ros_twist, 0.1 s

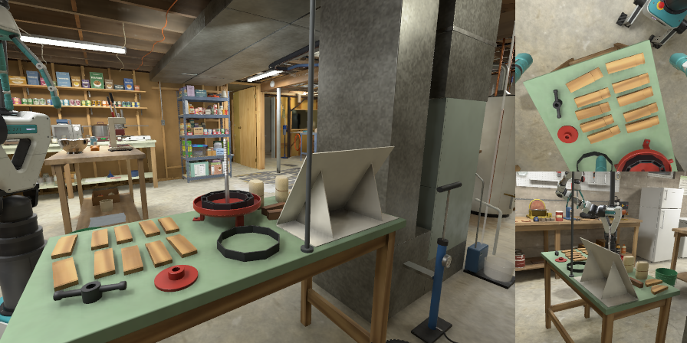R 474 -225 401, 0 0 -100, 0 100 0, 175, tips 0 -96 200, 83 48 200, -83 48 200. Base. Camera 1192 -629 342, -29 94 -18, 96 29 -1

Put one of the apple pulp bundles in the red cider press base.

twist: {linear: {x: 0.000, y: 0.004, z: 0.001}, angular: {x: 0.00, y: 0.00, z: 0.00}}
gripper: {position: 0.175}
thumb: {thumb_x: 0.000, thumb_y: 0.000, thumb_z: 0.000}
index: {index_x: 0.000, index_y: 0.000, index_z: 0.000}
middle: {middle_x: 0.000, middle_y: 0.000, middle_z: 0.000}
cmd_vel: {linear: {x: -0.004, y: 0.040}, angular: {z: -0.05}}
